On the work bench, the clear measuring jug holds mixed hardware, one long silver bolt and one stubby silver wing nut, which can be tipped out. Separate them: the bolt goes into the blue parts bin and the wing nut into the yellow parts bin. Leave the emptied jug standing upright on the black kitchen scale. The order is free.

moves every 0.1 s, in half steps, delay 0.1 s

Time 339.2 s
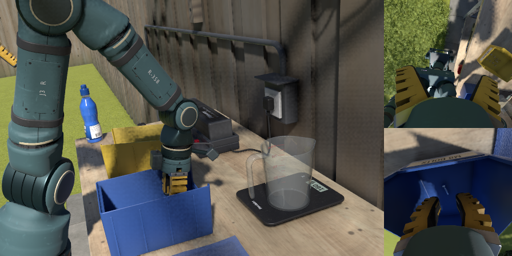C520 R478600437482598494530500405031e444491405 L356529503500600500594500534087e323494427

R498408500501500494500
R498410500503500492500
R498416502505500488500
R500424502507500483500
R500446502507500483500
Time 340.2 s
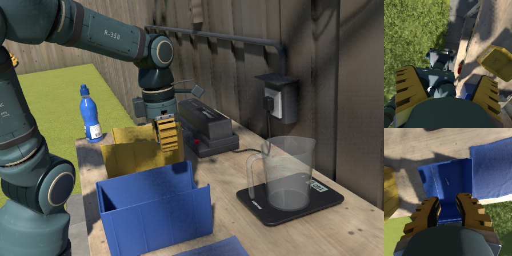C520 R478570437500600500531500405031e423495378 L356530503500600500594500534087e323494426

hold
hold
hold
hold
hold
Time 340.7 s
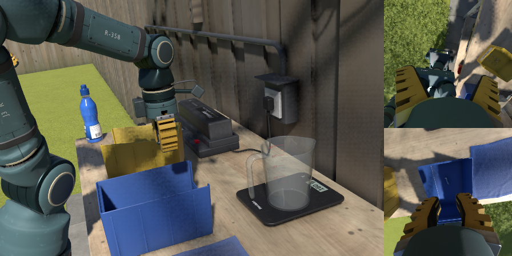C520 R478570437500600500531500405031e423495378 L356529503500600500594500534087e323494426

hold
hold
hold
hold
hold
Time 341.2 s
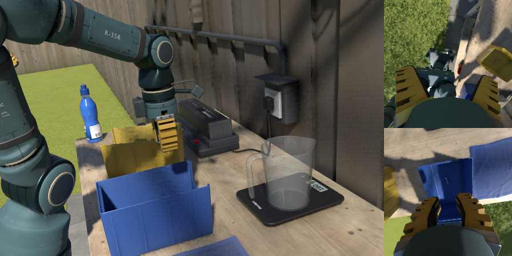C520 R478570437500600500531500405031e423495378 L356529503500600500594500534087e323494426

done
